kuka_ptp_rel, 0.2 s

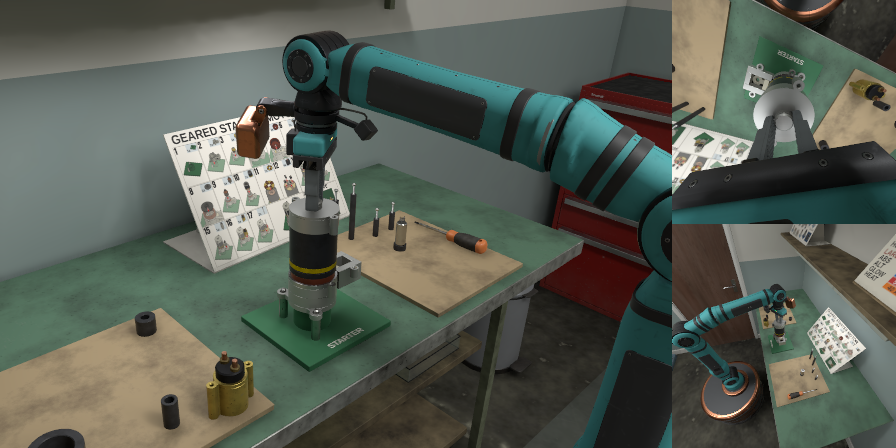R joints -1 -7 91 0 96 -24, 572 12 252, 0 0 -100, -42 91 0, 25. Base. Camera 8 739 654, 52 -73 -44, -80 -59 4

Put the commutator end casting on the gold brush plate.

PTP_REL {A1 -0.08, A2 0.04, A3 -0.04, A4 -0.02, A5 0.06, A6 0.07}
GRIP(37.4)
